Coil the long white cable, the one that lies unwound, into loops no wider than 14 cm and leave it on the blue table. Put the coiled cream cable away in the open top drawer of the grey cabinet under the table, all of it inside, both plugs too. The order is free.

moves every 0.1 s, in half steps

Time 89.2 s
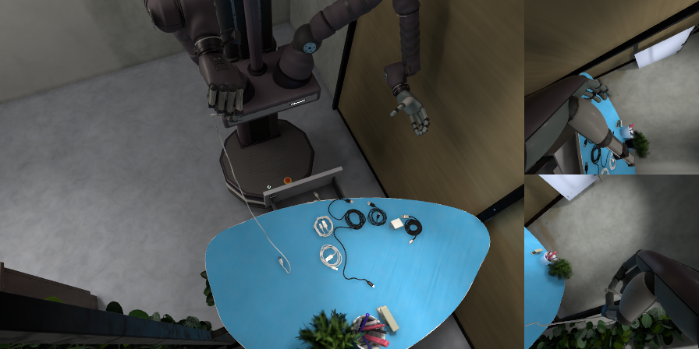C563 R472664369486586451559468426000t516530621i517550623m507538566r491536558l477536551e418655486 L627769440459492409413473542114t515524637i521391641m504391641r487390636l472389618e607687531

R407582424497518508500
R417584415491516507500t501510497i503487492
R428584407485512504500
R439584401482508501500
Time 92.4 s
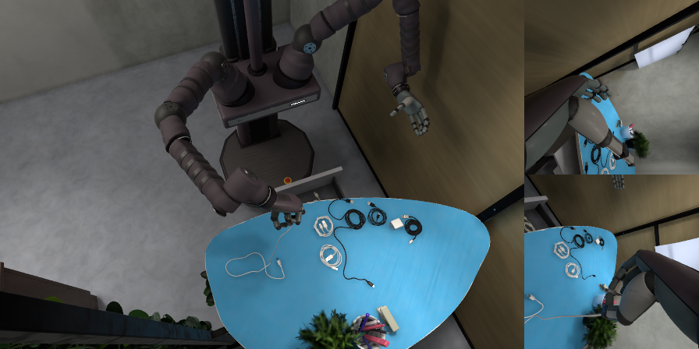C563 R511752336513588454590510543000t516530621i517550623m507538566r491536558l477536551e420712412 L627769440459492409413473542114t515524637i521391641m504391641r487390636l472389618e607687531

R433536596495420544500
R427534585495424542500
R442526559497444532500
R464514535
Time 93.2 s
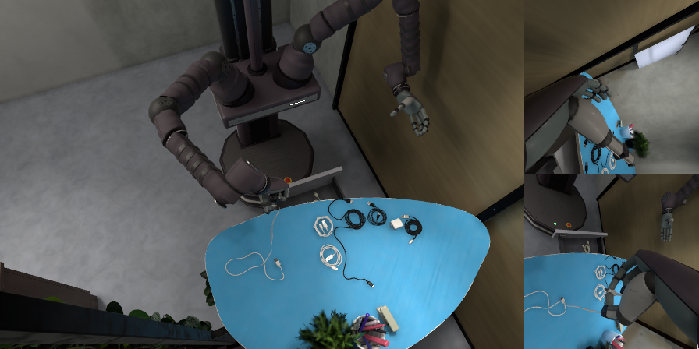C563 R499759352511590457555530578000t516530621i517550623m507538566r491536558l477536551e416708414 L627769439459492409413473542114t515524637i521391641m504391641r487390636l472389618e607687531

hold
hold
R500500500
hold
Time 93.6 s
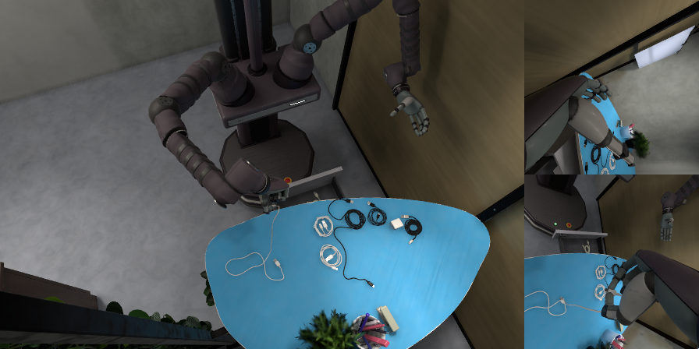C563 R499759351511590457555530578000t516530621i517550623m507538566r491536558l477536551e417708414 L627769440459492409413473542114t515524637i521391641m504391641r487390636l472389618e607687531

hold
hold
hold
hold
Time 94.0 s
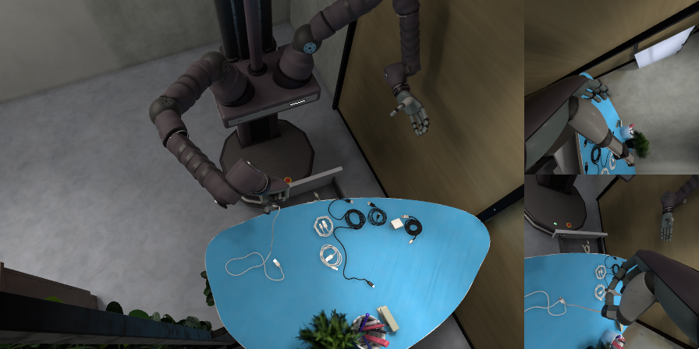C563 R500759351511590457555530578000t516530621i517550623m507538566r491536558l477536551e417708414 L627769440459492409413473542114t515524637i521391641m504391641r487390636l472389618e607687531

R467510519498474514500
R434522534496448526500
R404532541496430538500
R389536534495424542500
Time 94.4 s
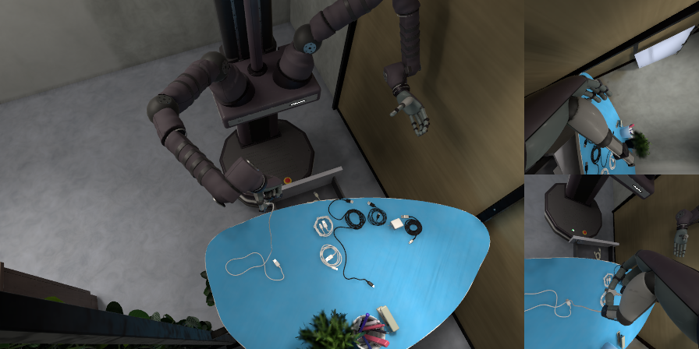C563 R492762355510590457534537586000t516530621i517550623m507538566r491536558l477536551e415707415 L627769440459492409413473542114t515524637i521391641m504391641r487390636l472389618e607687531

R381540519495420546500
R384538505495424544500
R413528500497444532500
hold
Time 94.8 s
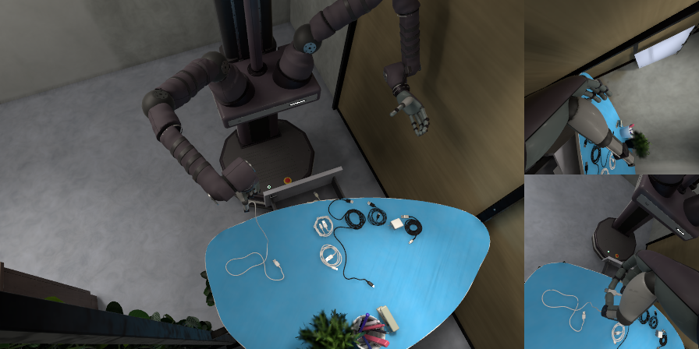C563 R475768357507591458488542590000t516530621i517550623m507538566r491536558l477536551e412704418 L627769440459492409413473542114t515524637i521391641m504391641r487390636l472389618e607687531

R478504500
R492500501499496504500
hold
hold
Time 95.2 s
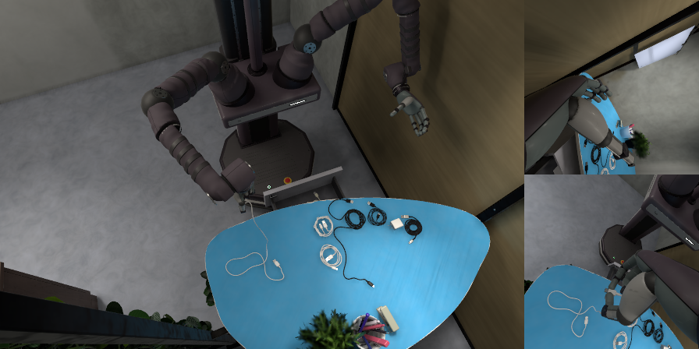C563 R472769357507591459482542589000t516530621i517550623m507538566r491536558l477536551e412703418 L627769439459492409413473542114t515524637i521391641m504391641r487390636l472389618e607687531

hold
hold
R462512486498476514500
R426526468495450528500
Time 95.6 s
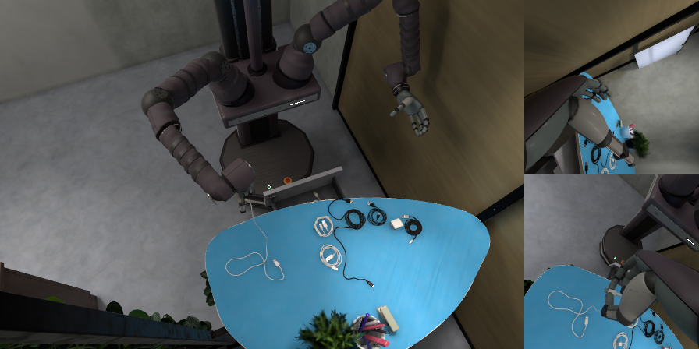C563 R471769357506591458479542588000t516530621i517550623m507538566r491536558l477536551e412703418 L627769440459492409413473542114t515524637i521391641m504391641r487390636l472389618e607687531

R404538446492430537500
R402542431491422541500
R412542417489420541500
R426542405489418541500
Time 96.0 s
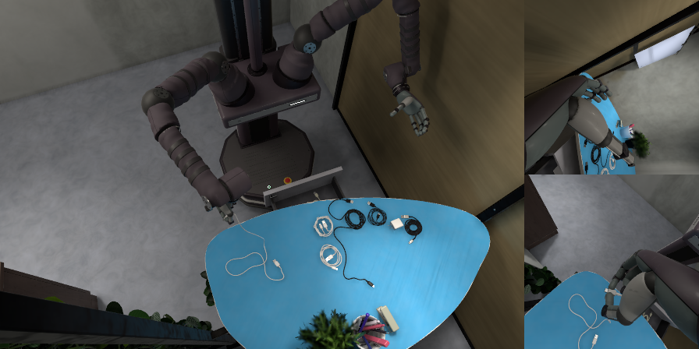C563 R456776347505590457438537570000t516530621i517550623m507538566r491536558l477536551e413703418 L627769440459492409413473542114t515524637i521391641m504391641r487390636l472389618e607687531

R444540398487418540500
R461540392487416540500e521524481
R481538394487416540500e524528480
R497536394488416538500
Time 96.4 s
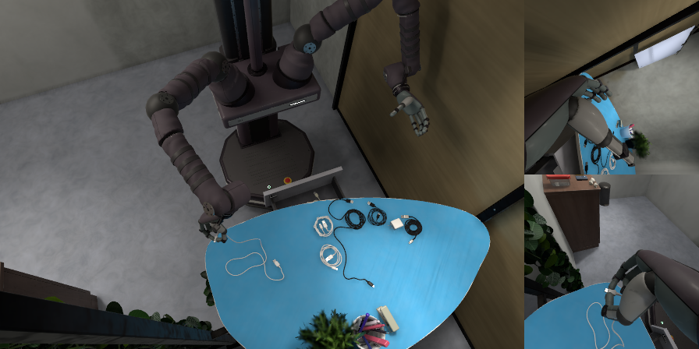C563 R449782329506589454408523532000t516530621i517550623m507538566r491536558l477536551e416706415 L627769439459492409413473541114t515524637i521391641m504391641r487390636l472389618e607687531

R515536399490416539500
R528534403488416538500
R543534410490414539500
R554534418488414538500
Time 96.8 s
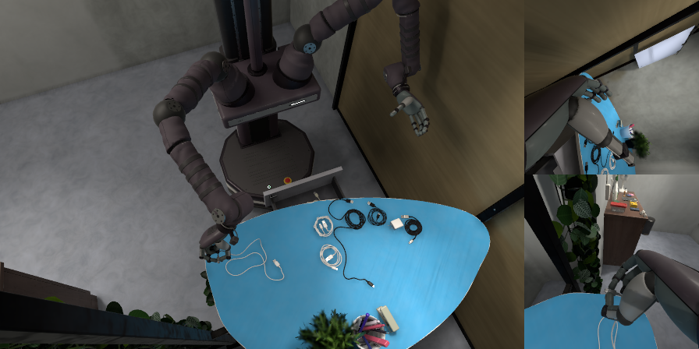C563 R452788313509588453401503486000t516530621i517550623m507538566r491536558l477536551e420710412 L627769439459492409413473541114t515524637i521391641m504391641r487390636l472389618e607687531

R564534429490414537500
R573534439490414537500
R581532452490414537500
R583532463490416537500
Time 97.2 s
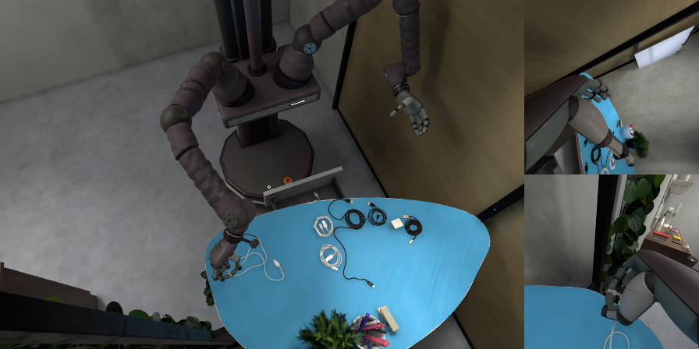C563 R462794303513588455420482443000t516530621i517550623m507538566r491536558l477536551e425714410 L627769440459492409413473541114t515524637i521391641m504391641r487390636l472389618e607687531

R589532478490414535500e514520490
R589534488492414535500e511518492
R587532502492414535500e505514495
R585532514492414535500
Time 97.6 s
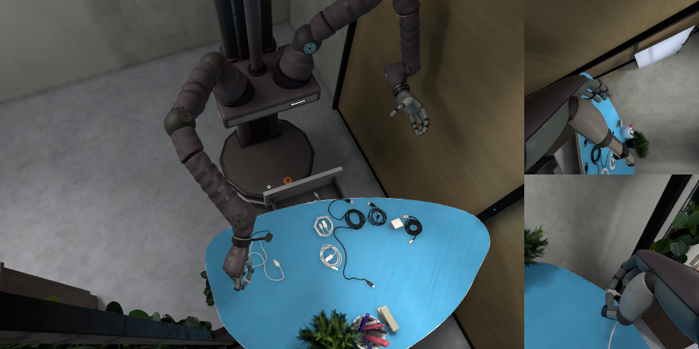C563 R476799299515589458460467415000t516530621i517550623m507538566r491536558l477536551e427716409 L627769440459492409413473542114t515524637i521391641m504391641r487390636l472389618e607687531

R581532525493414533500
R577532535493414533500
R568530544493414533500
R560530552493414533500
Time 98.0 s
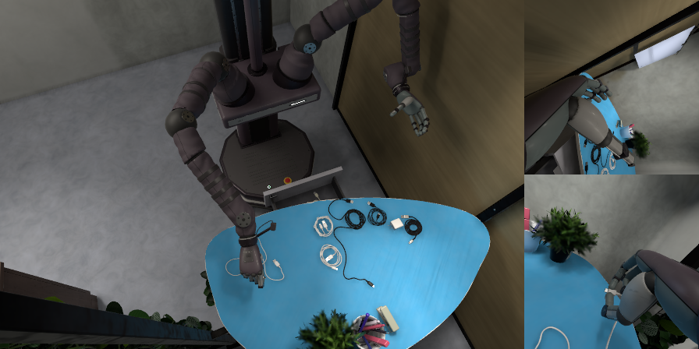C563 R489805304516591462510460409000t516530621i517550623m507538566r491536558l477536551e428716408 L627769440459492409413473542114t515524637i521391641m504391641r487390636l472389618e607687531

R549530559492414535500
R540530563492416535500
R530528564492416535500
R520530566492416537500
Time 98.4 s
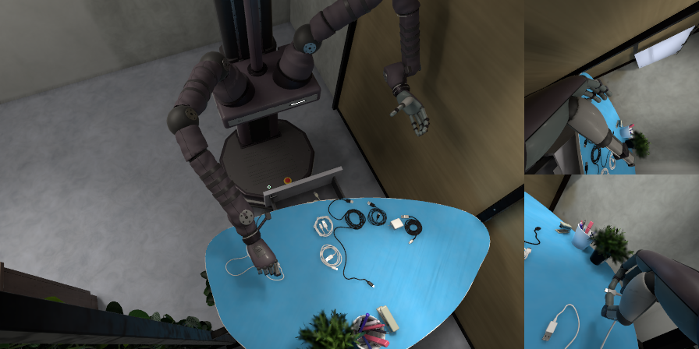C563 R497810313515593465558463427000t516530621i517550623m507538566r491536558l477536551e430713409 L627769440459492409413473542114t515524637i521391641m504391641r487390636l472389618e607687531

R509530566492416537500
R501528565490418539500e524484502
R494528564490418539500
R488526561490418539500
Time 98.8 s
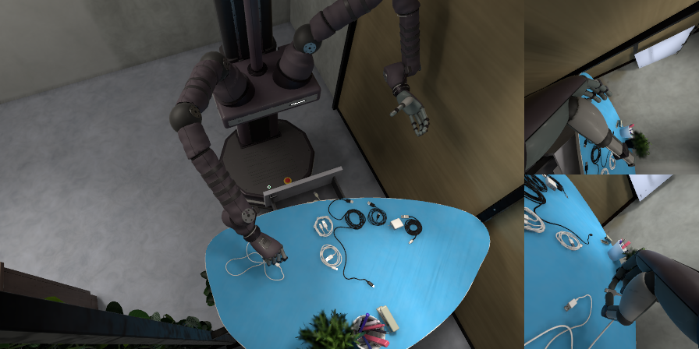C563 R498815323510593466590477464000t516530621i517550623m507538566r491536558l477536551e433710409 L627769440459492409413473542114t515524637i521391641m504391641r487390636l472389618e607687531

R481528556488418537500
R475528551488418537500
R468528545488418538500
R467528541486418538500
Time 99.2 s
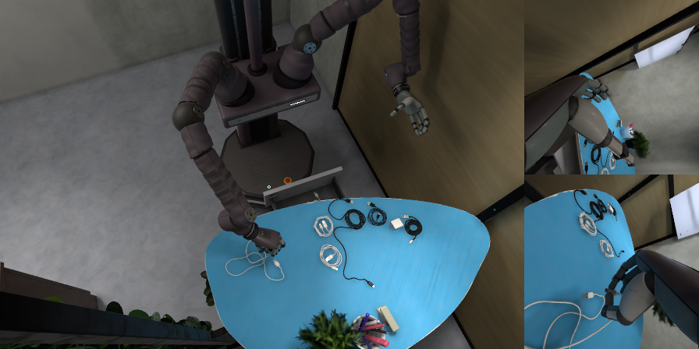C563 R494820332507593463599496510000t516530621i517550623m507538566r491536558l477536551e436710409 L627769440459492409413473542114t515524637i521391641m504391641r487390636l472389618e607687531

R464526535486418538500
R459528530486418538500
R458526523488418538500
R458526519488418538500
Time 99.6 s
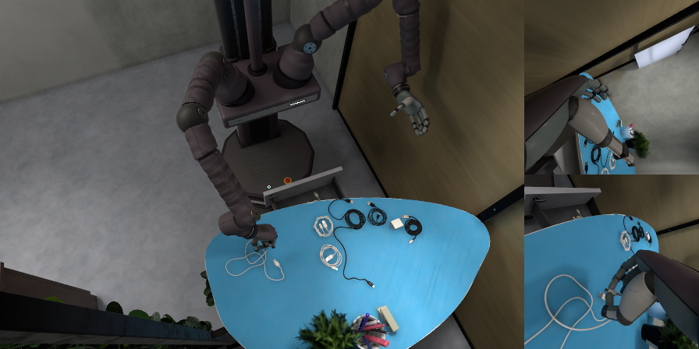C563 R489824336505591458583519552000t516530621i517550623m507538566r491536558l477536551e439710409 L627769440459492409413473542114t515524637i521391641m504391641r487390636l472389618e607687531

R459526514490418537500e542518493
R458528507490418537500
R461526502492418537500
R462528498492418537500
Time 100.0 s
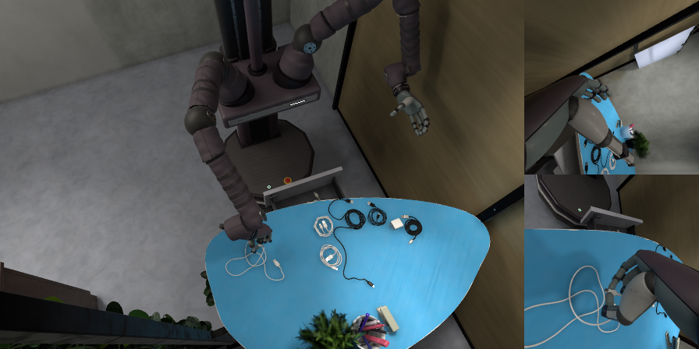C563 R482829338507590456546536581000t516530621i517550623m507538566r491536558l477536551e445713408 L627769440459492409413473542114t515524637i521391641m504391641r487390636l472389618e607687531

R465526492494416537500
R467528491496418538500
R472528487497418540500
R474530486499422540500
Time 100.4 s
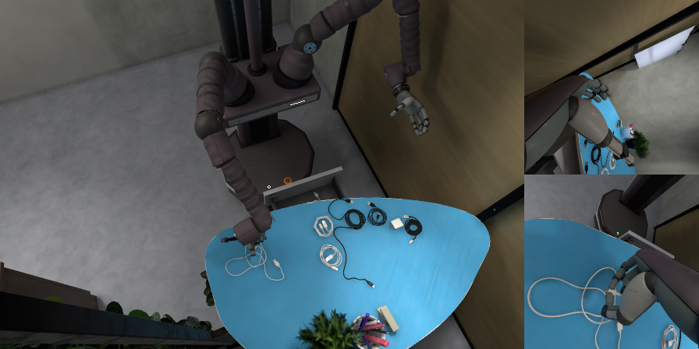C563 R477833336508590457496543590000t516530621i517550623m507538566r491536558l477536551e452719406 L627769440459492409413473541114t515524637i521391641m504391641r487390636l472389618e607687531

R482528485500430536500
R486528484502440535500
R494528485501456529500
R496526487502470525500
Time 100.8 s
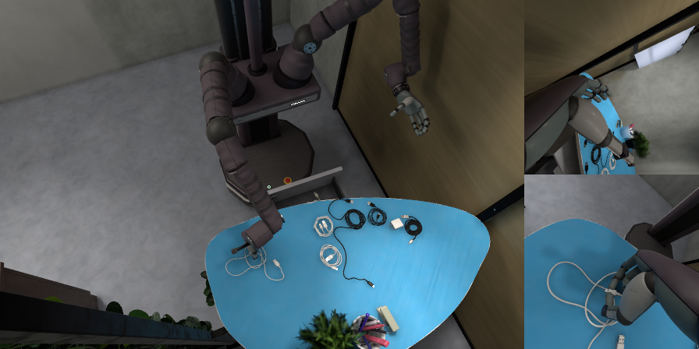C563 R475838334506592461457537582000t516530621i517550623m507538566r491536558l477536551e460726406 L627769440459492409413473541114t515524637i521391641m504391641r487390636l472389618e607687531

R499518492
R500510498501492508500
R498504500
hold
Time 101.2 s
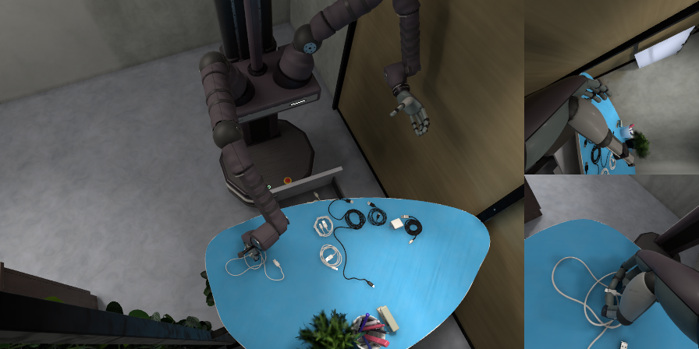C563 R475841333502593462449534579000t516530621i517550623m507538566r491536558l477536551e463730406 L627769440459492409413473542114t515524637i521391641m504391641r487390636l472389618e607687531

R498498502498500500500
hold
hold
hold
